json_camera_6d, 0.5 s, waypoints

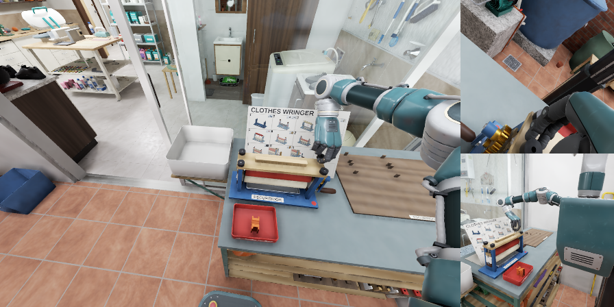R 321 8 566, 0 69 73, -6 73 -69, 17, tips 14 30 125, 24 62 126, 6 61 125, -10 43 56, -22 42 51. Base. Camera 623, 0 -69 -72
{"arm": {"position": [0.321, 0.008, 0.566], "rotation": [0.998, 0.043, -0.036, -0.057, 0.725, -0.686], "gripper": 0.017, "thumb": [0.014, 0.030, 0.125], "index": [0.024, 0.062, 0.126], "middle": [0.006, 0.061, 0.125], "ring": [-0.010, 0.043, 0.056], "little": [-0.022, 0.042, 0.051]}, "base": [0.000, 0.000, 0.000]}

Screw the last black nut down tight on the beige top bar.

{"arm": {"position": [0.321, 0.013, 0.571], "rotation": [0.988, 0.113, -0.102, -0.152, 0.717, -0.680], "gripper": 0.002, "thumb": [0.017, 0.043, 0.121], "index": [0.022, 0.052, 0.123], "middle": [0.006, 0.058, 0.125], "ring": [-0.010, 0.042, 0.056], "little": [-0.021, 0.041, 0.051]}, "base": [0.000, 0.000, 0.000]}
